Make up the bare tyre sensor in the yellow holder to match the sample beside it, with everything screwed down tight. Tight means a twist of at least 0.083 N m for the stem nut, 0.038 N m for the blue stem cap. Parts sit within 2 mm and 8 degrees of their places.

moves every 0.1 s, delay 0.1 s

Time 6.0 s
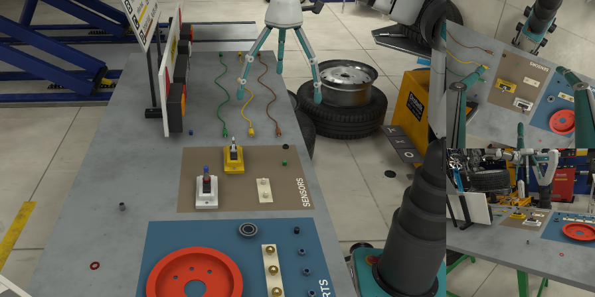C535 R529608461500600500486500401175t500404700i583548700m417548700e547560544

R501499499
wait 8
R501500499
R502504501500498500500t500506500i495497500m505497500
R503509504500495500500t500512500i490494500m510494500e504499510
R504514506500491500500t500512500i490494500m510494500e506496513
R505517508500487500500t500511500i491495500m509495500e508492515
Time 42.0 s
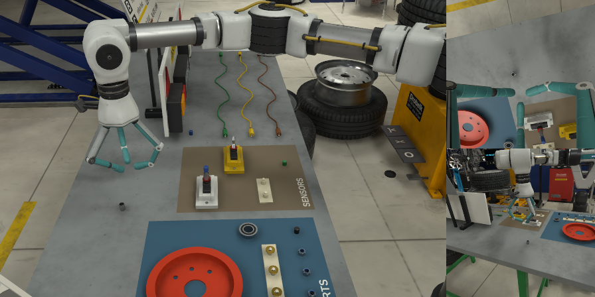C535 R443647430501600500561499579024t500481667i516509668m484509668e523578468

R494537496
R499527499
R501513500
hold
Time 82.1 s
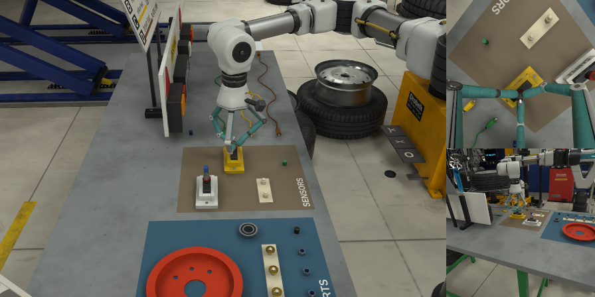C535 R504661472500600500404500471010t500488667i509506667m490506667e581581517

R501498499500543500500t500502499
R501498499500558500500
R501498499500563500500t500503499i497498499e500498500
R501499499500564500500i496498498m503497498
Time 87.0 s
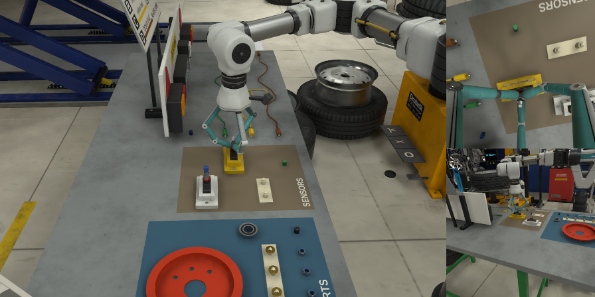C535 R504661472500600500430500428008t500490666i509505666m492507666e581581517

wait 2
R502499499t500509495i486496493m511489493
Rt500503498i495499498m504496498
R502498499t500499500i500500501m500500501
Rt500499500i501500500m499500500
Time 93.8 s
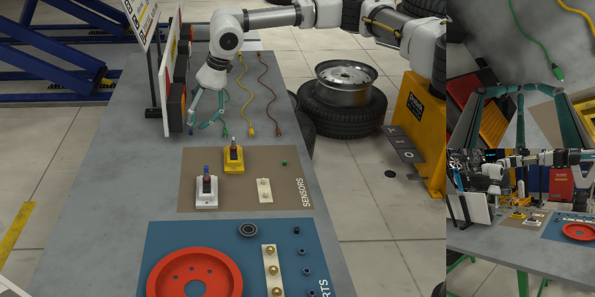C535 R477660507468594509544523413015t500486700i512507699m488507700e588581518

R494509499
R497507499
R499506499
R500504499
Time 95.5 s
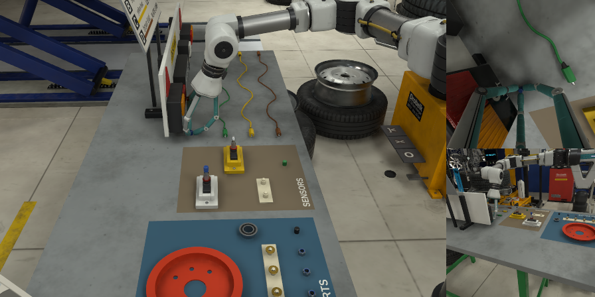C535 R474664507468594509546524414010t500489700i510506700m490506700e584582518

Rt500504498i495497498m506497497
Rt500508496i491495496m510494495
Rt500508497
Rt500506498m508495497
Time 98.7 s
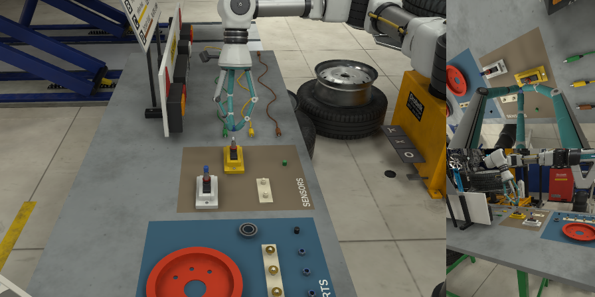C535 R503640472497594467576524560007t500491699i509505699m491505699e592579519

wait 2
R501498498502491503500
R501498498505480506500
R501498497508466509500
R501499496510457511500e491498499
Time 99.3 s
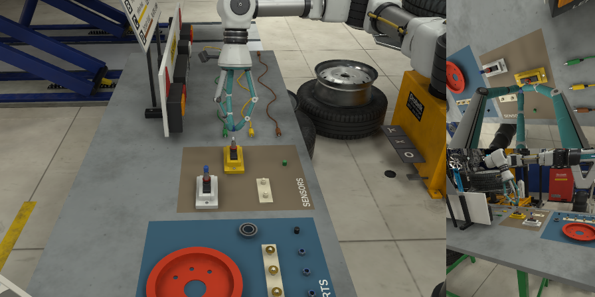C535 R503640472497595469570525567007t500491699i509505699m491505699e591579519

R501499496511451511500e490496499
R501499496512449511500
R502500497512448509500
R502501497512448507500
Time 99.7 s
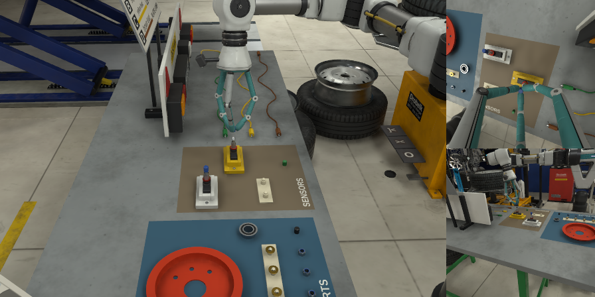C535 R504640472498598480520520596007t500491699i509505699m491505699e588578519

R502500497511448505500
R501500496511449504500
R501500497509456502500
R501499497508465501500i493496497m507497497
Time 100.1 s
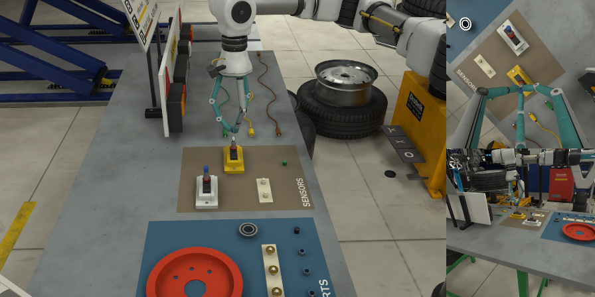C535 R504641472500600493457506590007t500491699i509505699m491505699e583578517

R501499498505479500500t500504499i494497498m507498498
R501499498502490500500
Rm506497498
Rm506496498
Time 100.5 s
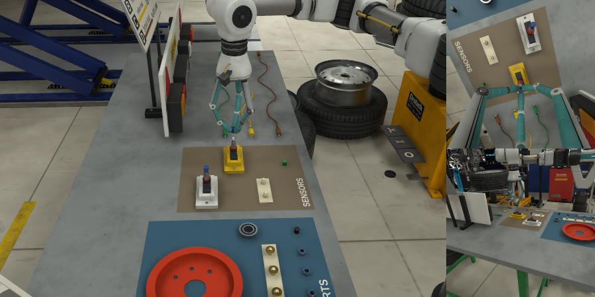C535 R504641472500600500431500572007t500491699i509505699m491506699e581578517

hold
hold
R501498499
hold
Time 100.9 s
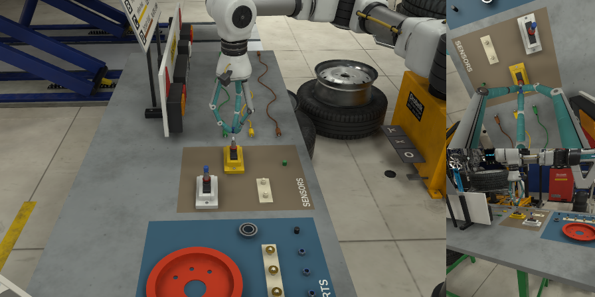C535 R504641472500600500431500572007t500491699i509505699m491506699e581578517

hold
R501502499
R501505498i493497497
R501508498
R501507498
R501507499
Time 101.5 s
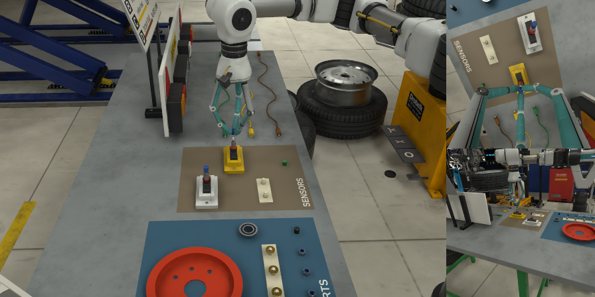C535 R504643472500600500431500572007t500491699i508505699m491506699e581579517

R501506499
hold
R501501499
hold
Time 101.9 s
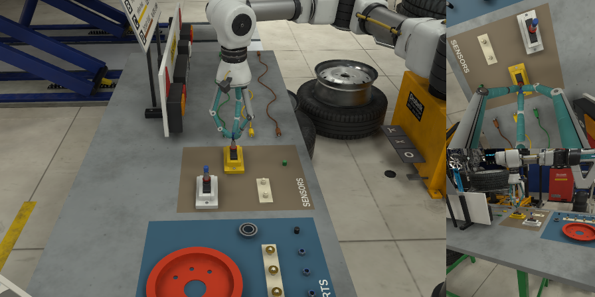C535 R504646472500600500431500572007t500491699i508505699m491506699e581579517

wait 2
R501499499
hold
R501500499
R501500499
R501501499i493498498
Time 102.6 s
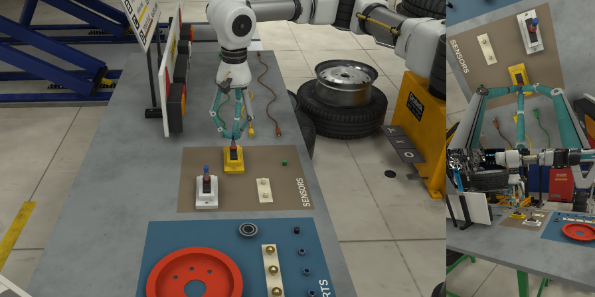C535 R504646472500600500431500572007t500491699i508505699m491506699e581579517

R501501499500505500500
R501500499500523500500
R501499499500544500500
R501499499500559500500e500497500
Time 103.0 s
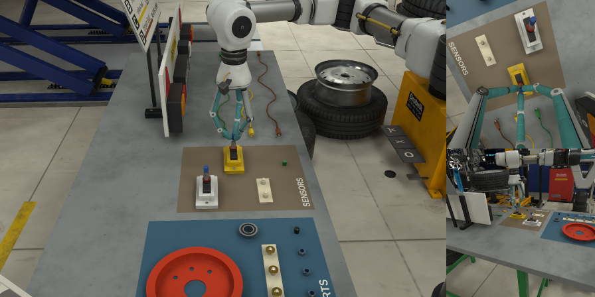C535 R504647472500600500437500578007t500491699i508505699m491506699e581579517

R501499499500565500500
R501499499501567500500t500504498i492497497m508495497
R501499499501567500500t500505498i491496496m509494496
R501499499500566500500i490496496
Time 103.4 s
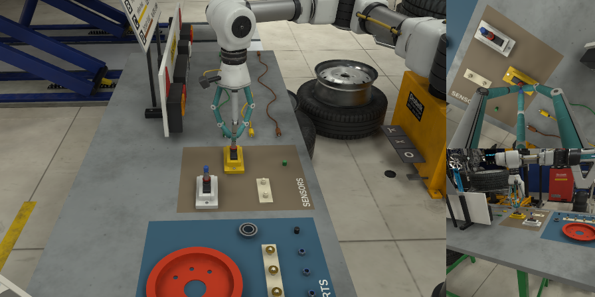C535 R504647472500600500506500600007t500491699i508505699m491506699e581579517

R501499499500566501500
R501499500500566501500i490497497
R501499500500567500500
R501499499500567500500
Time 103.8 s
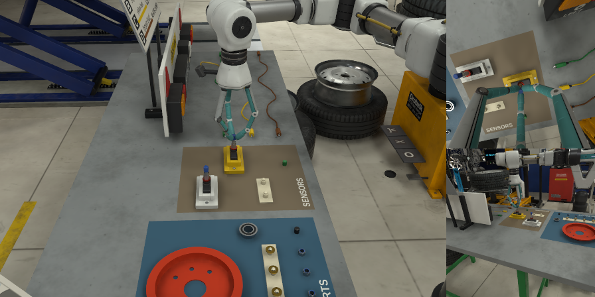C535 R504647472500600500577500564006t500491699i508505699m491506699e581579517

R501499499500567500500e500498500
R502499499500566500500
R502499499500566500500
R502499499500566500500
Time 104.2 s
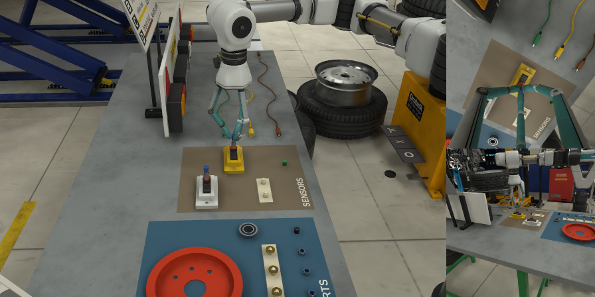C535 R504647472500600500599500488006t500491699i508505699m491506699e581579517

R501499499500567500500
R501499499500567500500
R501499499500567500500
R501499499500566500500e500499500
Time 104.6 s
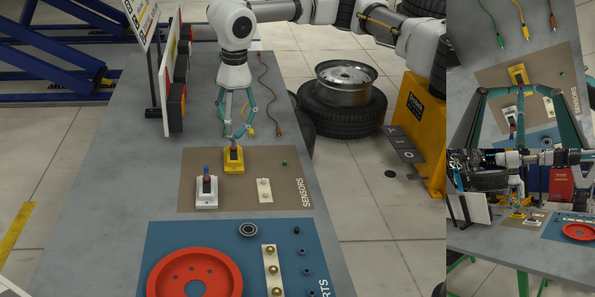C535 R504647473500600500560500420006t500491699i508505699m491506699e581579517

R501499498500566500500
R501499498500566500500
R501499499500567500500
R501499499500567500500
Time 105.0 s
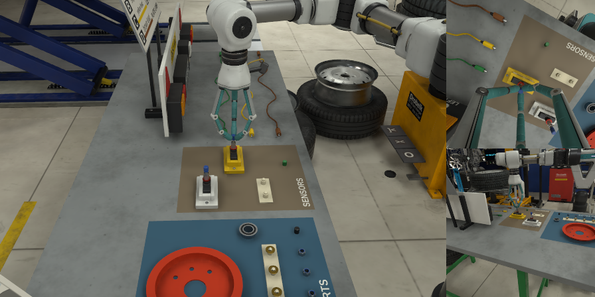C535 R504647472500600500484500401006t500491699i508505699m491505699e581579517

R501499499500563500500
R501499499500544500500
hold
R501499499500507500500t500503499i491498497m507495497
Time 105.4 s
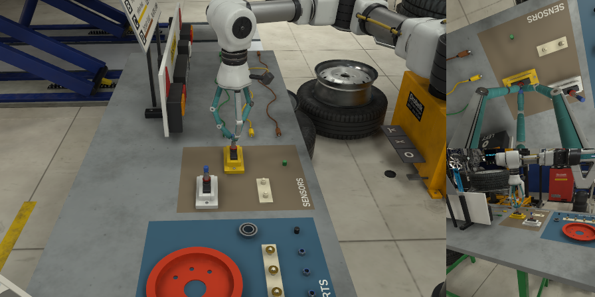C535 R504647472500600500422500438006t500491699i508505699m491506699e581579517

Rt500502500i493499498m506496498
hold
Ri495499498m505497498
Rt500501499i498499499m502499499
Rt500500499i501500500m499500500
Rt500499500i501501500m499501500
R501498499t500498500i501501500m498501500
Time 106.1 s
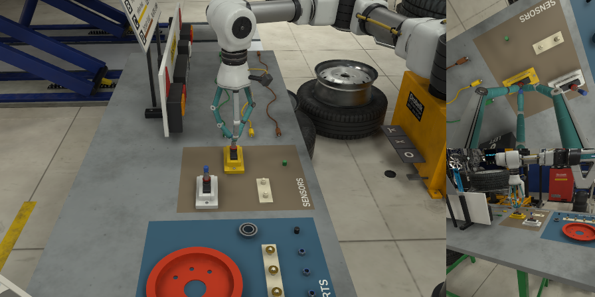C535 R504647472500600500418500443009t500490699i509505699m490506699e581580517

R501496499t500497500i502502500m498501500e502496501
R501494499t500495500i505503500m496502500
R501492499t500495500
R501493499
R501494499
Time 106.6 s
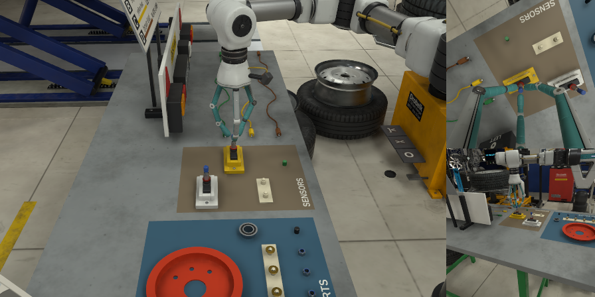C535 R504646472500600500418500443019t500485699i513508699m486508699e581578517

Ri501500500
hold
hold
R501494499
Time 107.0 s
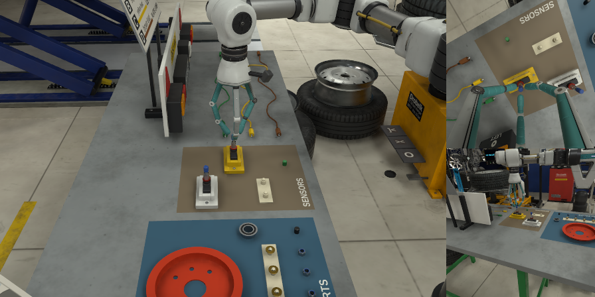C535 R504645472500600500418500443021t500483699i515509699m485508699e581578517

R501489499
R501485498
R501485498
R501489499
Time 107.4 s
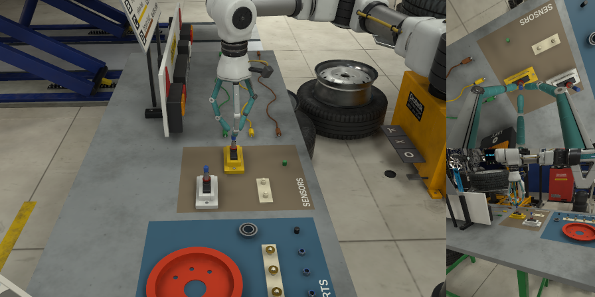C535 R504641472500600500418500443021t500483699i515509699m485508699e581578517

hold
hold
hold
Rt500499500m499501500
Rt500488503i510506503m490506503
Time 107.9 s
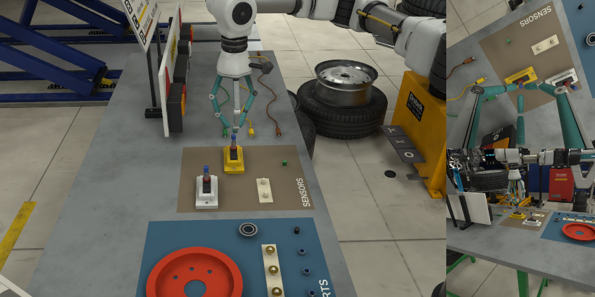C535 R504640472500600500418500443022t500483699i515509699m485508699e580577517

Rt500463506i532518506m468519506
Rt500443504i553531503m447531503
Rt500442498i555531497m445531497
Rt500459494i536521494m464521494
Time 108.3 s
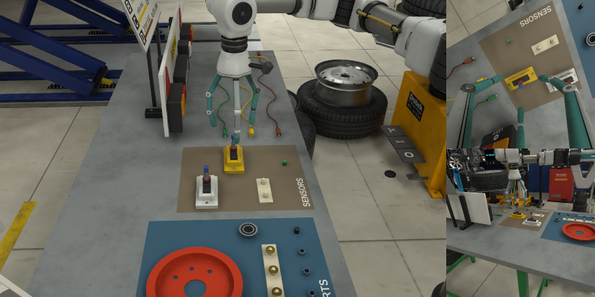C535 R504640472500600500418500443121t500433705i558534705m442534705e580577517

hold
hold
hold
R501499498500495500500t500503500i498499500m502499500
R501500498500490500500t500509500i493496500m507496500
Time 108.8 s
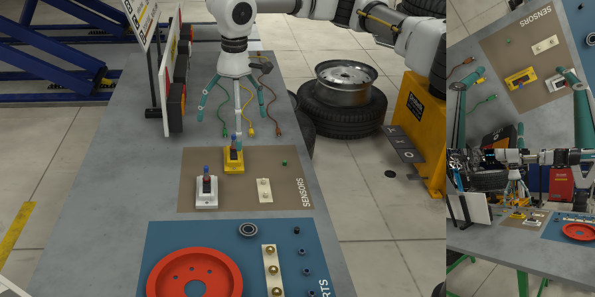C535 R504640472500600500418500443175t500404699i583548700m417548700e580577517

R501502499500479500500t500512500i491494500m509494500
R501502499500469501500t500512500i491495499m509495499
R501502499500456501500t500512500i491495499m509495499
R501502499500447500500t500512500i491495500m509495500
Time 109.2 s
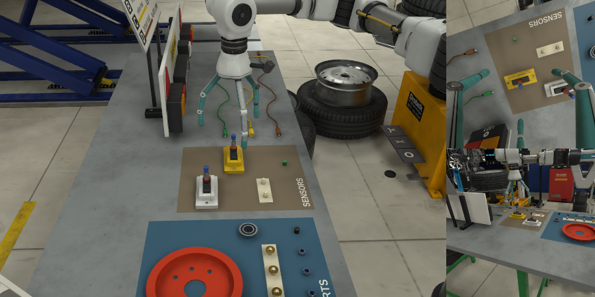C535 R504640472500600500432500426155t500417700i573542700m427542700e580578517

R501502499500440500500t500511500i490494500m510494500
R501502499500437500500t500512500i489494500m510494500
R501502499500435500500t500512500i490494500m510494500
R501502499501435500500t500512500i490494500m510494500e501497501
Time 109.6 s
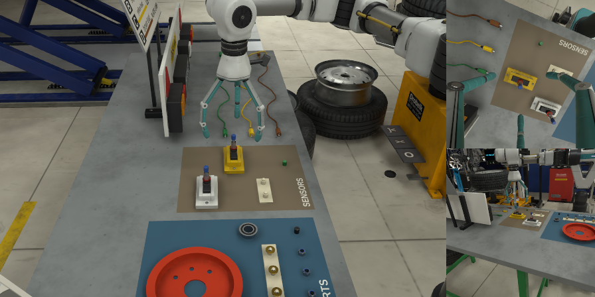C535 R504642472500600500495500400125t500432700i560535700m440535699e581578517

R500502499501435500500t500512500i490494500m510494500
R500502499500435501500t500512500i490494500m510494500
R501502499500434500500t500512500i490494500m510494500
R502503499500434500500t500512491i490494500m510494500
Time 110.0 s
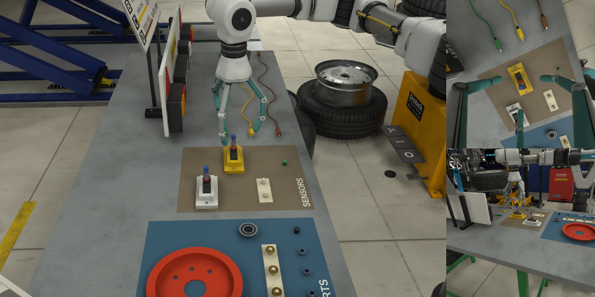C535 R504643472500600500567500426094t500449700i547527699m452527699e580578517

R501502499500434500500t500512481i490494491m510494492
R501502499500435500500t500512471i490494481m510494482
R501502499500435500500t500511478i490494470m510494472
R501502499500435500500t500511488i491495478m509495477
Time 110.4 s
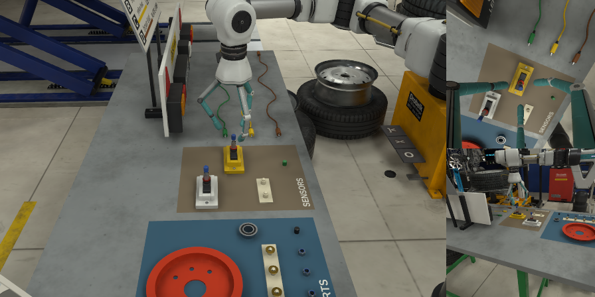C535 R504644472500600500600500497060t500466679i532518690m467519691e581579517

R501502499500434501500t500510497i491495488m509495487
R501502499500434500500t500511499i491495497m509495496e502498501
R502502499500435500500t500505500i490495499m509495499
R501501499500435500500t500504500i496498500m505497500
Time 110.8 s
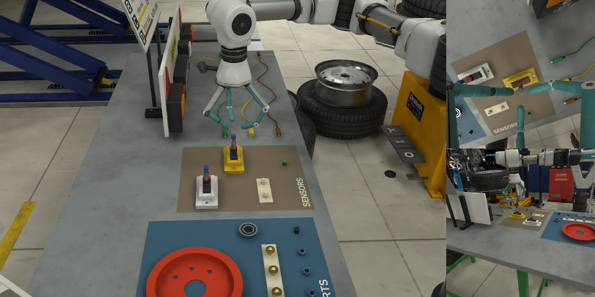C535 R504645472500600500572500570032t500481667i520511668m479512668e581579517

R501502499500435500500i496498500m504498500
R501502499500435500500t500503499i498499499m502499499
R501502499500435500500t500501500i498499500m502499500
R501502498500434500500
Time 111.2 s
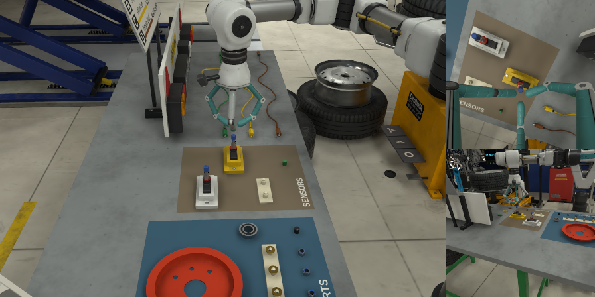C535 R504646472500600500500500600019t500485667i514508667m486508667e581579517

R501502499500434500500t500499501
R501502499500435500500
R501502499500436500500e502498501
R501502499500438500500
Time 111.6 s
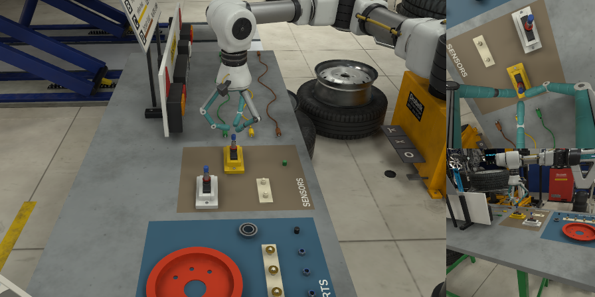C535 R504648472500600500429500570018t500485668i513508667m487508668e581580517

R501502499500446500500
R501502499500455500500
R501502499500468500500
R501501499500479500500
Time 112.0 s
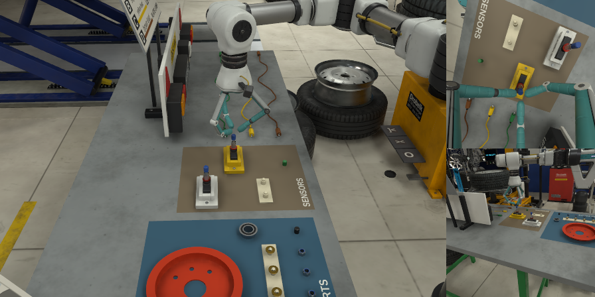C535 R504649472500600500400500509018t500485668i513508667m487508668e581579517

R501500499500489500500
hold
R501499499
hold
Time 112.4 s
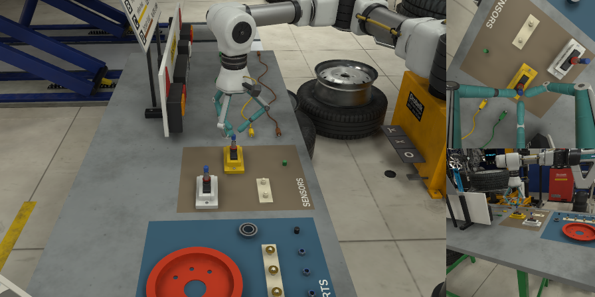C535 R504650472500600500401500490018t500485668i513508667m487508668e581579517

hold
R501504499
R501509499
R501513499
R501513499
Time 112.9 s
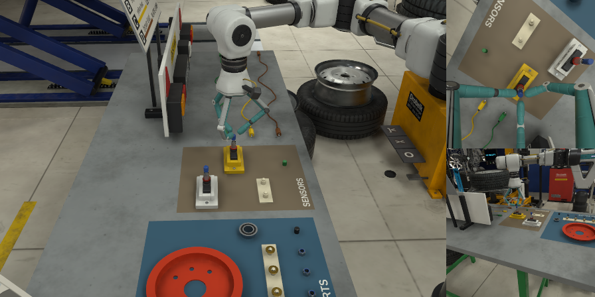C535 R504652472500600500400500490018t500485668i513508667m487508668e581580517

R501509499
hold
hold
hold
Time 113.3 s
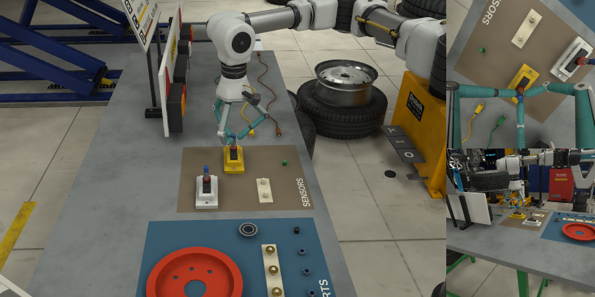C535 R504655472500600500400500490018t500485668i513508667m487508668e581580517

Rt500503500i498498500m502499500
Rt500505500i496497500m504497500
Rt500505500m504497500
Rt500505500i496498500m504497500
Rt500501500i496498500m501500500
Rt500501499i499500499m502499499
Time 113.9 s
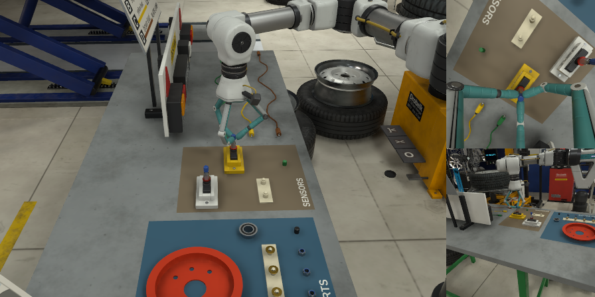C535 R504655472500600500400500490009t500490668i509505667m490505668e581580517

R501499499t500503497i497498497m505498497
Ri498499498m504498498
R501499499500504500500i497498498
R501498499500523500500t500502499
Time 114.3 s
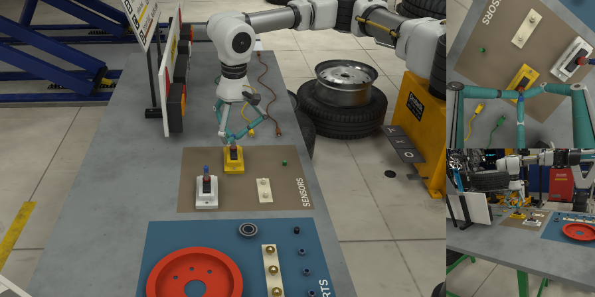C535 R504655472500600500400500490007t500491667i509505667m491505667e581580517

R501498499500545500500m503498498
R501499499500560500500
R501499498500566500500i496499498
R501499499500567500500t500503499m503497498e500498500
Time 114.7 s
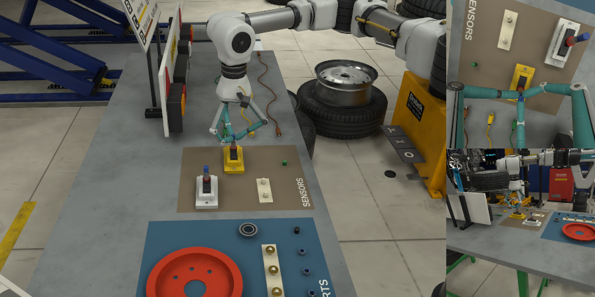C535 R504655472500600500405500533007t500490667i509505667m492505667e581581517

R501499499500568500500i495498498m504497498
R500498499500568500500
R501499499500568500500
R501499499500568500500
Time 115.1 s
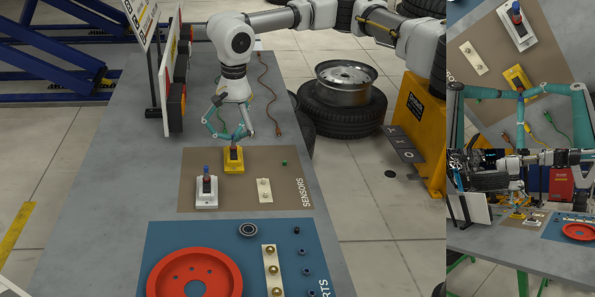C535 R504655472500600500460500591007t500491667i509505667m491505667e581580517

R501499499501568500500
R501499499501567500500
R501499499500567500500
R501499500500568501500e503498501
